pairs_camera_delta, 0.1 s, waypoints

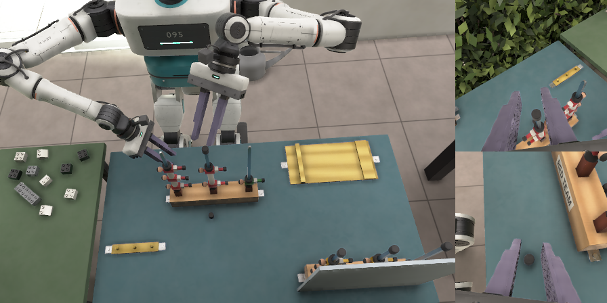R -197 23 1216, 60 48 64, -21 86 -46, 30. L -59 -34 856, -27 90 33, -91 -35 23, 30. Base. Camera 1835, -4 -47 -88

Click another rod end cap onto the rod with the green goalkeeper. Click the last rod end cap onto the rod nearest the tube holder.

R: position x=+0 y=+0 z=+0 | L: position x=+1 y=+10 z=-9 rotation rx=+0.1 ry=+2.5 rz=+4.5 | base forward=+0 left=+0 turn_left=+0.0
